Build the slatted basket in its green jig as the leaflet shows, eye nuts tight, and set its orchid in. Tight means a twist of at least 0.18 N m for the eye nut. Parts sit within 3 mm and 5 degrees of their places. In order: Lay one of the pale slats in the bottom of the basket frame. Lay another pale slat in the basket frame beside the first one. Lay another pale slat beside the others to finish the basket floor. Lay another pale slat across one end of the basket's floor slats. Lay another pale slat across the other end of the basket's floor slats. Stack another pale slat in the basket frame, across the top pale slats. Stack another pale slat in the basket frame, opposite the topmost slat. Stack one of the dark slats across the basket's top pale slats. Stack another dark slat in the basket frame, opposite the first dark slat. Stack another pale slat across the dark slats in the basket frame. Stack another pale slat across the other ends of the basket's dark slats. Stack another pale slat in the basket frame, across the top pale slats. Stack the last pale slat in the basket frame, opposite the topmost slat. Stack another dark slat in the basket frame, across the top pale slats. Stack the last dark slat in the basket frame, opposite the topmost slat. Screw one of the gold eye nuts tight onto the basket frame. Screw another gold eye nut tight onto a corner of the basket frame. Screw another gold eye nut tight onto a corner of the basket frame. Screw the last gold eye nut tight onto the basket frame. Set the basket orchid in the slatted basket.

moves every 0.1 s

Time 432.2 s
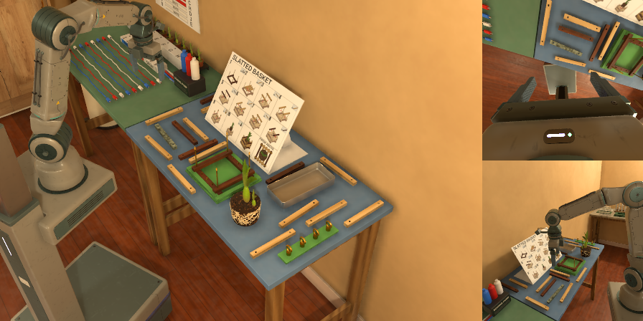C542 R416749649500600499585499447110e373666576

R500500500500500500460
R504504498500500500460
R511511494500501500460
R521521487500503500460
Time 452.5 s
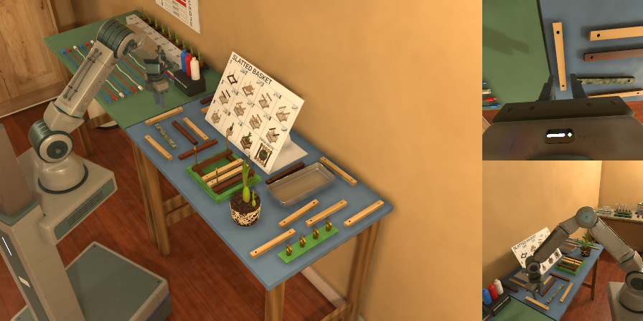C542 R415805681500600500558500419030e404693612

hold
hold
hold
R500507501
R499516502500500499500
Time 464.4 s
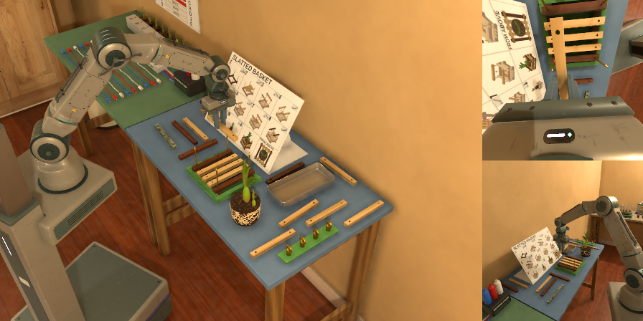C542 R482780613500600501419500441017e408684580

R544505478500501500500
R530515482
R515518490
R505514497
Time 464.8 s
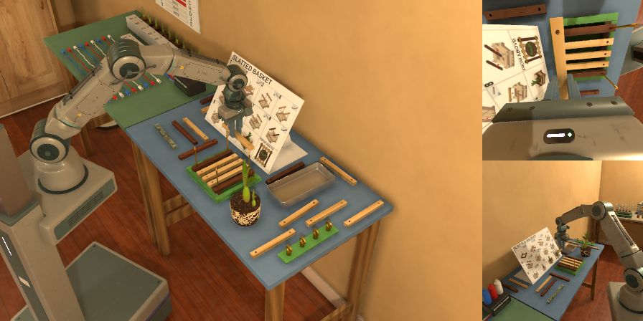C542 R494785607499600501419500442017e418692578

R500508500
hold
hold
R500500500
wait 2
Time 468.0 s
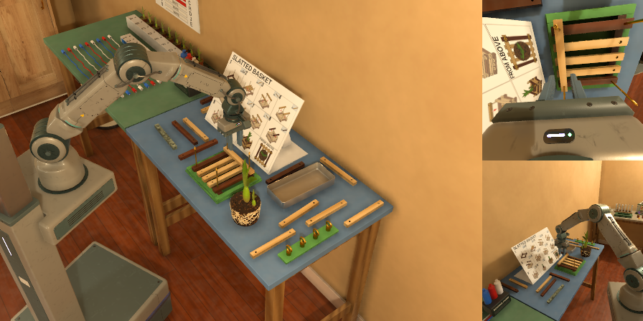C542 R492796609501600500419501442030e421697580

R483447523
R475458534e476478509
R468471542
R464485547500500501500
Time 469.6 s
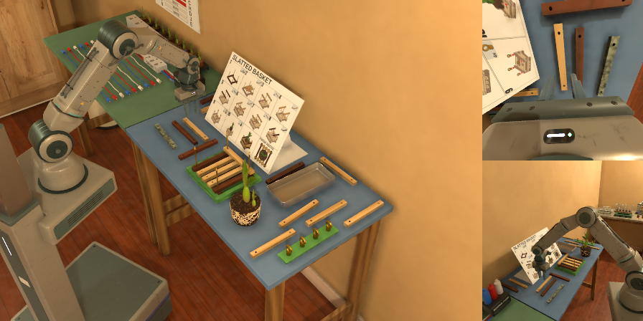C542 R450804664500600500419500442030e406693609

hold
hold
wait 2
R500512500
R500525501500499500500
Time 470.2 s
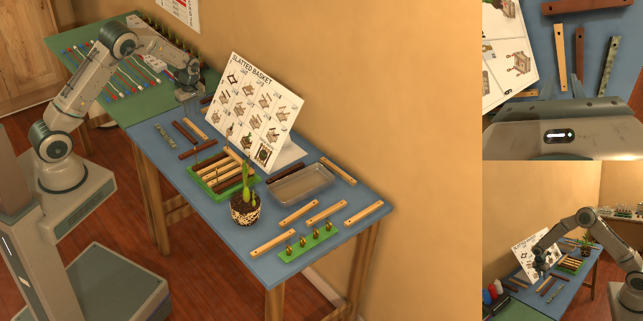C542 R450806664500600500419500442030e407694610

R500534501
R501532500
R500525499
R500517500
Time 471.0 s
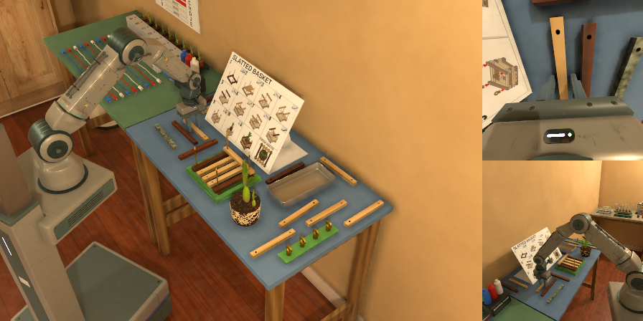C542 R450821664500600500419500441030e411702615

hold
hold
hold
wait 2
R500489500e500495493
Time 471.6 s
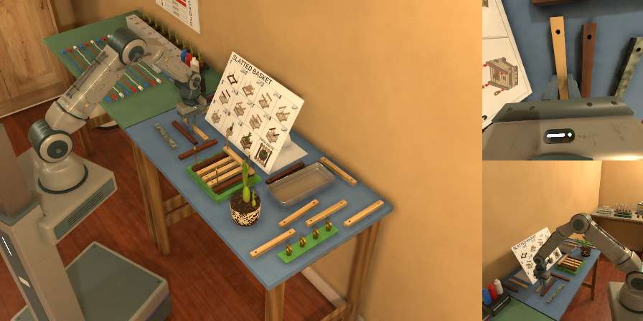C542 R450821664500600500419500441017e411702615

R500477499e496488489
R501462495
R502453488
R505452474
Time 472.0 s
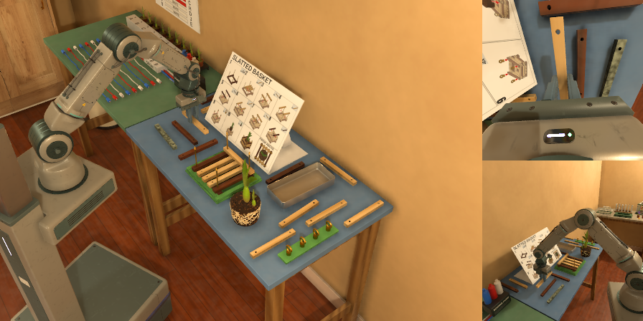C542 R450808662500600500419500441017e407694609

R508457460500500501500
R510466450
R511471445
R511476443
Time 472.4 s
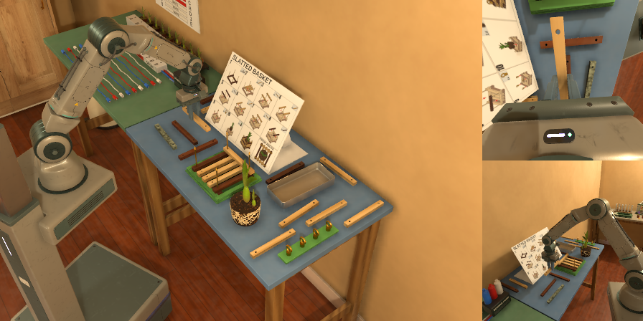C542 R454794646500600500419500441017e402683595

R511479442
R511482441500501500500
R512483440e491488468
R512485439
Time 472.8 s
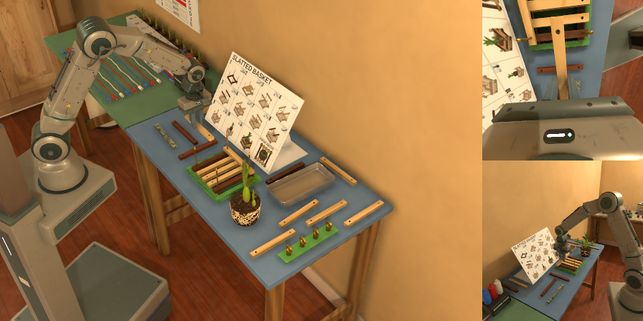C542 R459785619500600501419500442017e398677582

R512487439
R511490442
R510493446
R509502456
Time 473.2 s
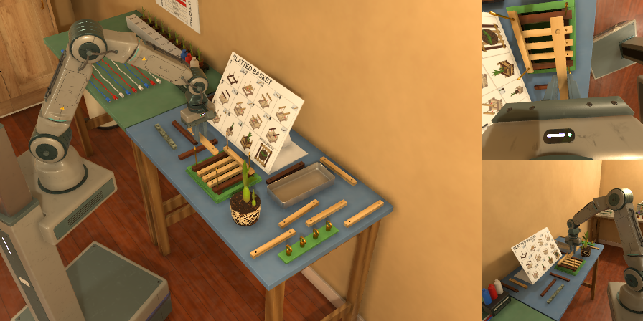C542 R464781596500600501419500442017e395674572

R506511469
R503515485
R501514495
R500508500
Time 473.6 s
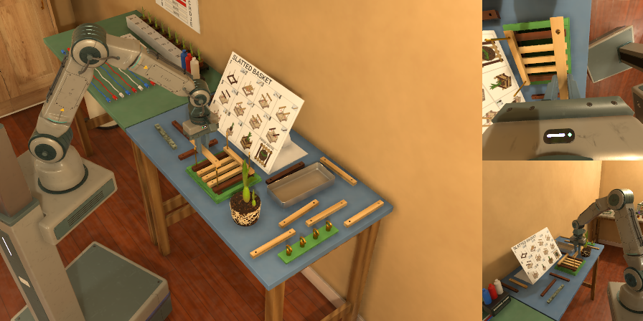C542 R466786588499600501419500442017e398675570

R500503500
hold
hold
hold
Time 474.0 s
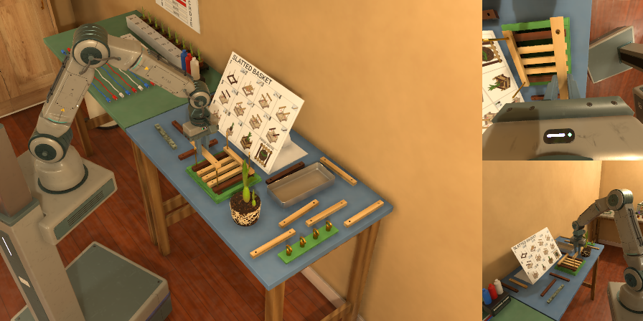C542 R466786587500600500419500442017e398676570

R500504500
R500509500499500500500
R500513500
R500515501
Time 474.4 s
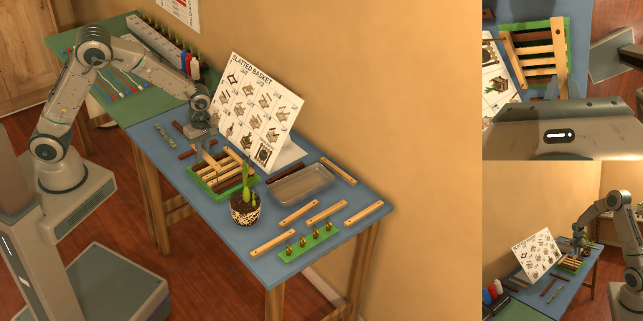C542 R466790587499600500419499442017e400677570

R500521500
R500528500
R500534500e519513499
R500535500e520514499
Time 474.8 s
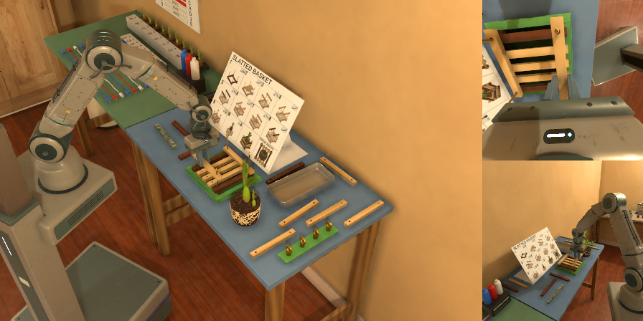C542 R466800588499600500419499442017e406681571

R500531500e517514500
R500525500
R500517500500500499500
R500511500
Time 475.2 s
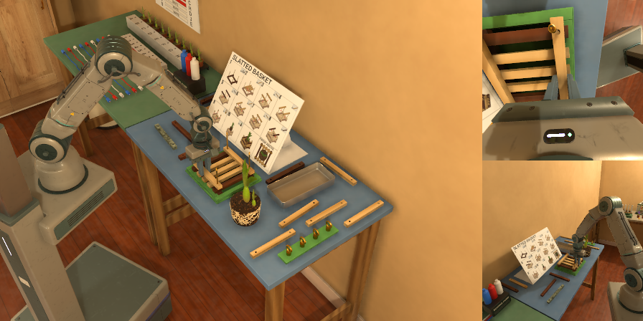C542 R466811588500600500419500442017e412686571

R500506500
hold
hold
R500500500500500500513
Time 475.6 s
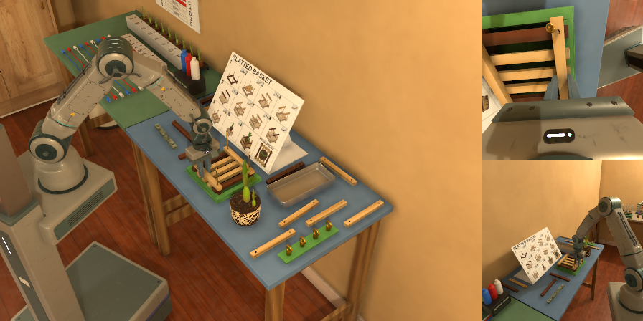C542 R466813588500600500419500442017e412686571

hold
hold
hold
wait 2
R500489500500499500500
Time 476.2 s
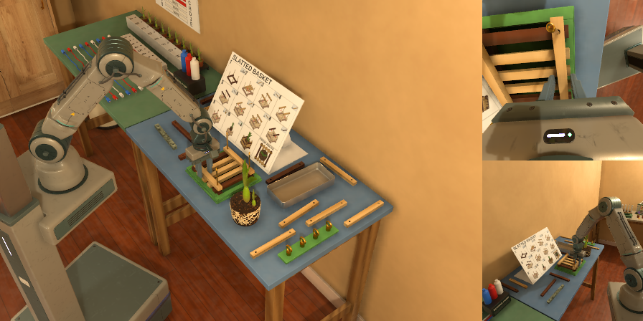C542 R466813588500600500419500442030e412687571

R500477501500496500500
R500468505500484500500
R500468510500470500500
R501470513500461500500
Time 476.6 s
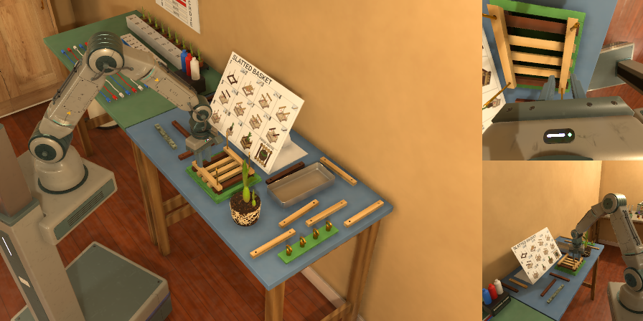C542 R466802590500600500433500426030e407682570

R501474514500459500500
R502477515500459501500
R502478516500458501500e497497491
R502478517500458500500e497498490
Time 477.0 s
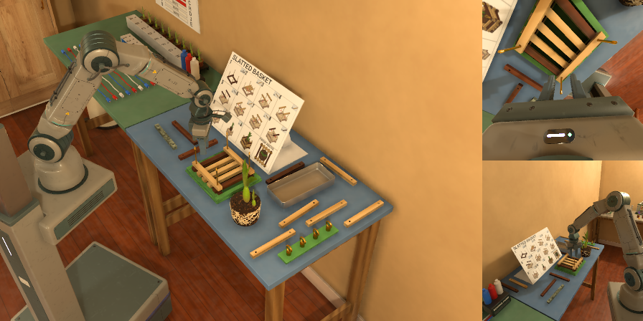C542 R467790596500600500493500400030e403679567

R502478517500458500500
R502479519500459500500
R502480520500459500500
R501482520500458500500
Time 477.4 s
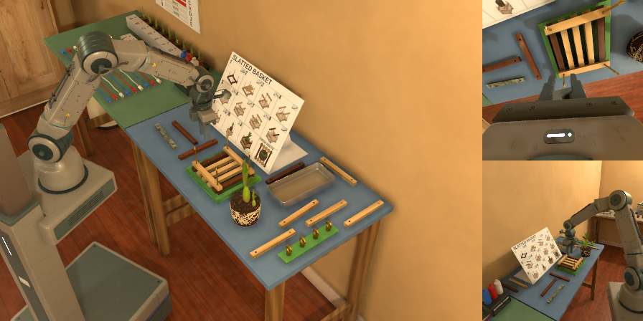C542 R467782604500600500549500413030e403679564

R499483520500458500500
R497485522500459500500
R496487523500460500500e505503496
R493495522500465500500
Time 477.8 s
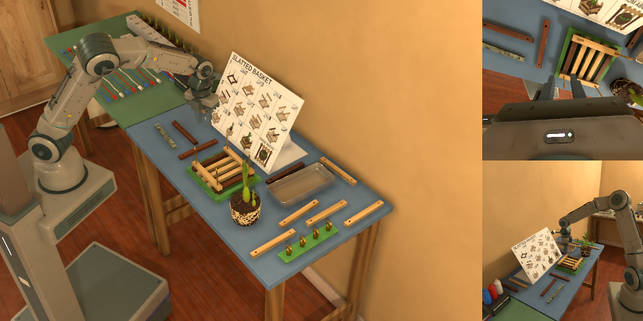C542 R466776613500600500589500454030e403679564

R490503519500472500500
R490510513500482500500
R493512507500491500500
R497508502
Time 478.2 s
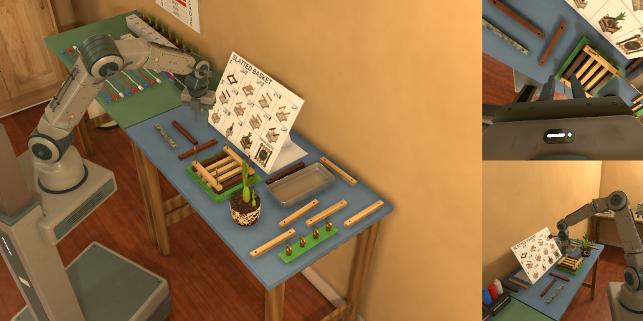C542 R463779617500600500597499475030e405681564

R499503500
hold
hold
hold
hold
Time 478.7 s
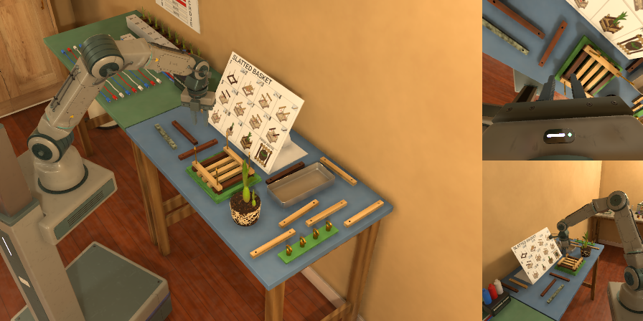C542 R462780617500600500597500475030e406681564

B500500498
B499500493
B497500485
B495500475
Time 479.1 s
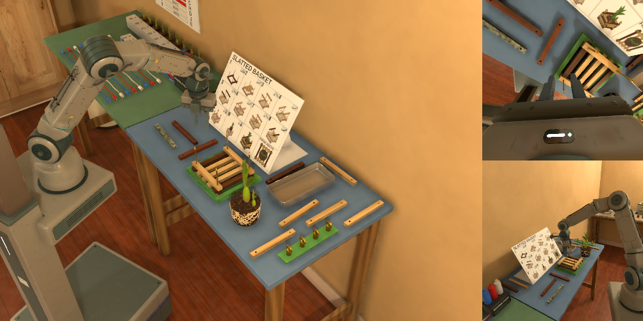C542 R463780614500600500596499472030e405681562

B493500467
R500500499 B492500459
B491500452
B490501445
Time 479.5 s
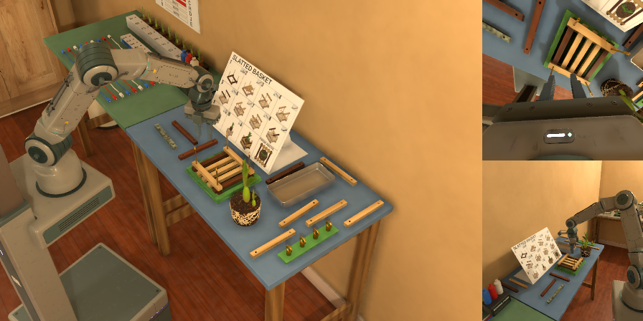C542 R468780596500600500592499461030e404681553

B488501439
R500500499 B486501433
B485501428
B485501422
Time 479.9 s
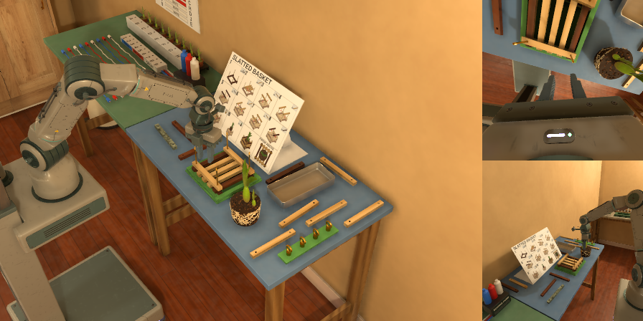C542 R470780566500600500583500444030e399681537

B484501418
B484501415
R500499499 B483502413
R500499499500501500500 B483502410
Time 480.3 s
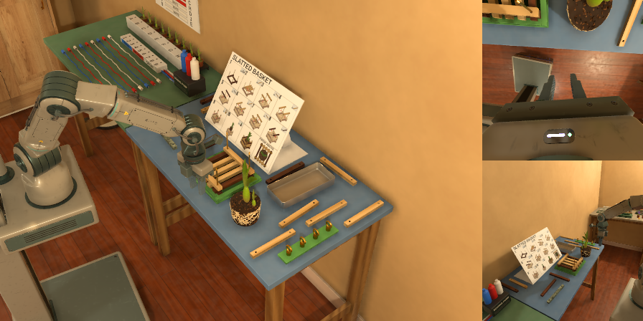C542 R466780535500600500570500428030e389681519

B482502410
B482502410
R500500501 B482502411
B483502413
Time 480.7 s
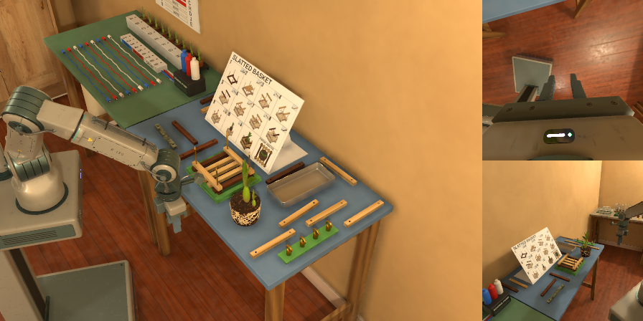C542 R452780498500600500548500412030e374681502

B483502416
B484502419
B485502422
B486501427
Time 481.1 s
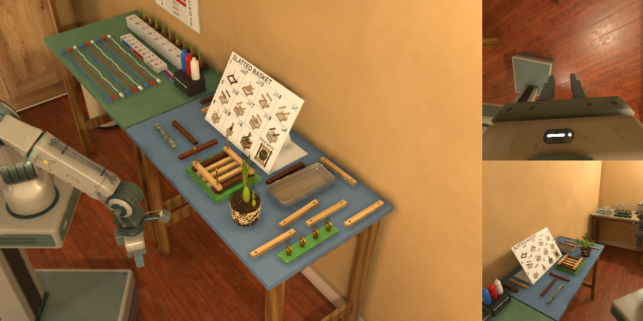C542 R431780469500600500527500404030e356681491

B487501432
R500500501 B488501438
B489501443
R501500501 B490501451
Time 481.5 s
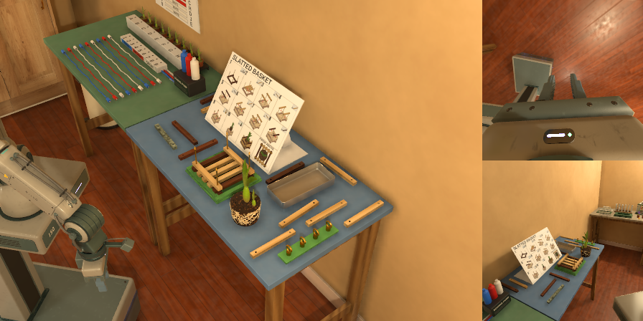C542 R411780450500600500509500400030e341681485

B491501458
B493501466
R501500500500499500500 B495501473
B497501482
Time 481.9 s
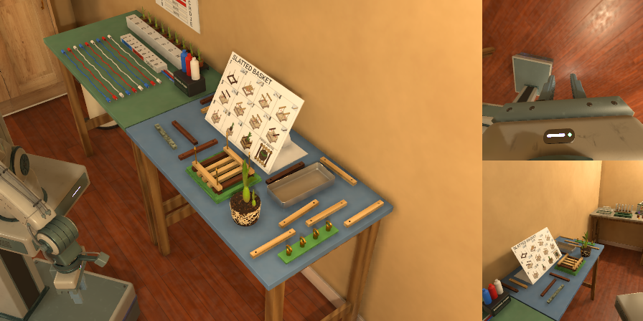C542 R398780441500600500499500400030e332681483

B498501490
R500500501 B502501499
B510501511
B522501525
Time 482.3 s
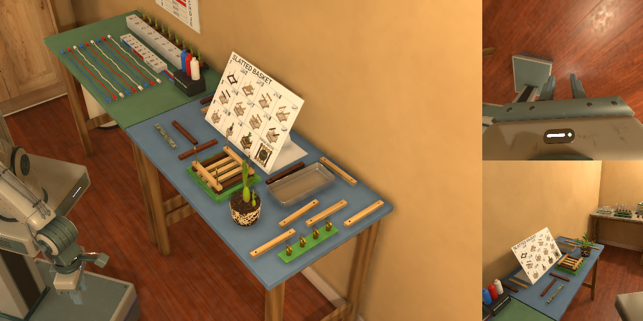C542 R400780441500600500500500400030e333681483

R503500500 B534502537
B544502546
R502500501 B552503556
B559504565
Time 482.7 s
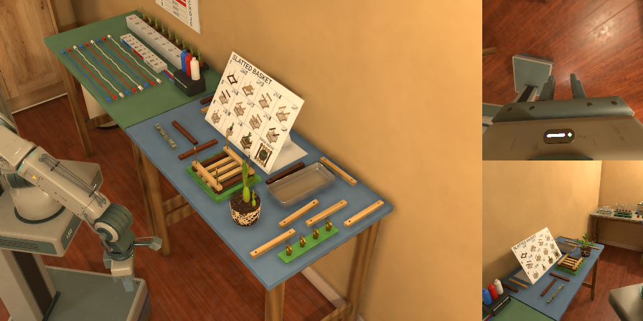C542 R428780450500600500513500401030e357681483

B565504574
B568505577
B569505580
R500500501 B568505580
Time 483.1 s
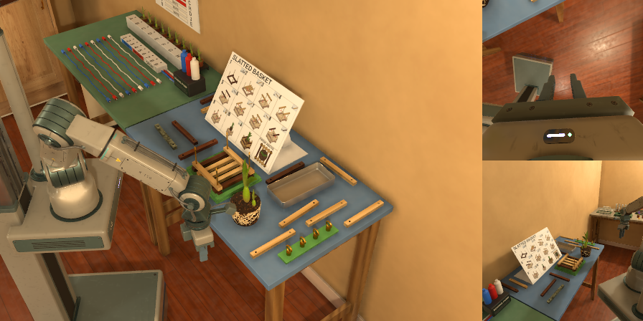C542 R478780477500600500537500407030e396681489

B565505574
B559504569
B552503560
B543502549
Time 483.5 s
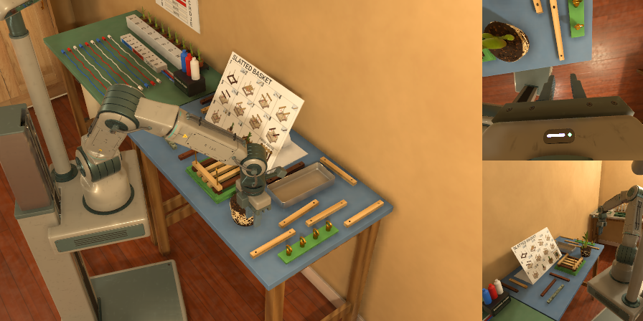C542 R511780506500600500554500416030e430681503

R499500499 B533502537
B522501524
R498499498 B511501509
hold
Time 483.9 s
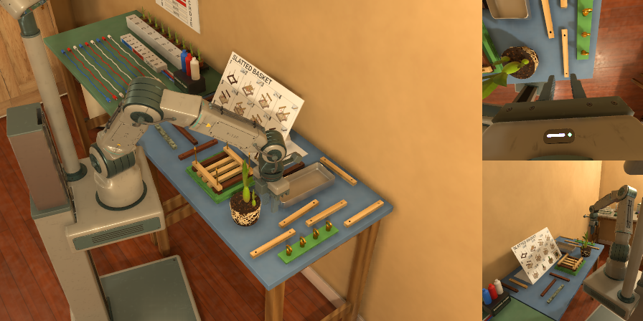C542 R520780516500600499559500419030e442681510

R499499498
hold
hold
hold
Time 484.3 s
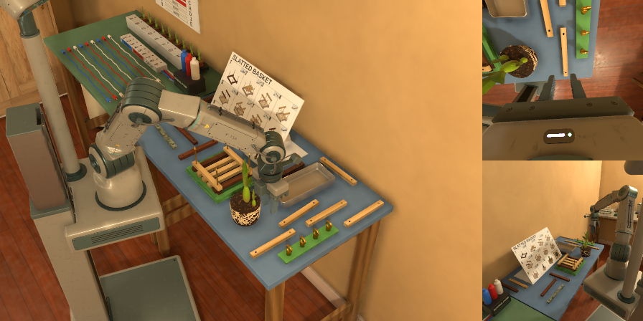C542 R520780515500600500559500419030e442681510

hold
hold
hold
hold
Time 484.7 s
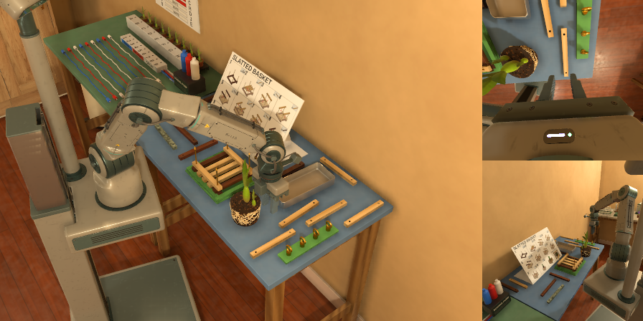C542 R520780515500600500559500419030e442681510

B500500500
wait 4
R500509499
R501521497
R502536495500501500500
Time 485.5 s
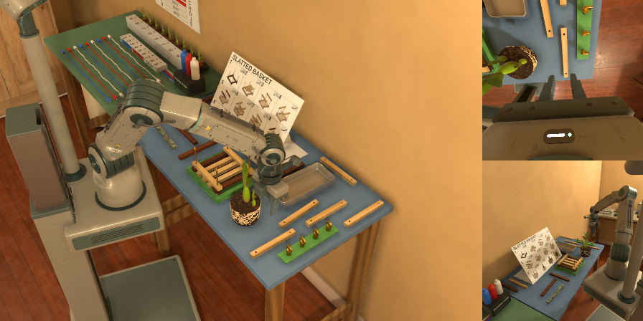C542 R520784515500600500559500419030e444682509

R503544494
R502544495500501500500
R501538497500501500500
R500527499500501500500
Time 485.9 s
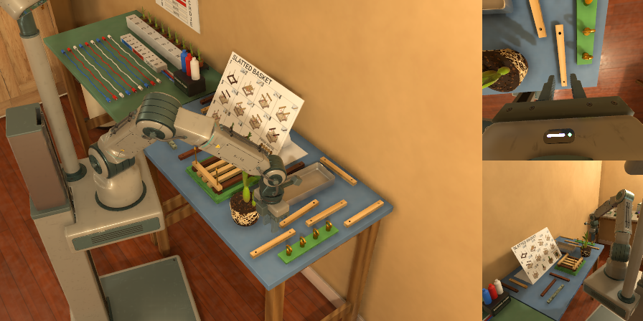C542 R521801513500600500558500418030e451689505

R500517500
R500508500
hold
hold
